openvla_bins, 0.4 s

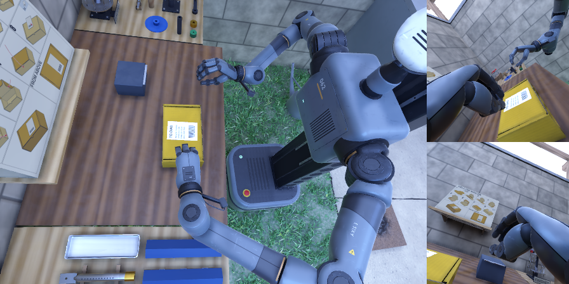R -42 -238 874, -92 36 15, -32 -48 -82, 14, tips 17 31 123, 25 62 125, 6 62 124, -14 62 121. L -80 45 741, -23 -22 95, 4 97 23, 4, tips 17 -36 124, 24 -57 124, 6 -57 124, -13 -57 121. Base. Camera 1636, 16 -38 -91

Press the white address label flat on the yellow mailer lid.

128 128 128 128 128 128 36 128 128 128 128 128 128 128 128 128 128 128 128 136 163 105 128 128 128 67 128 137 128 129 119 128 128 120 128 127 120 128 128 128 128
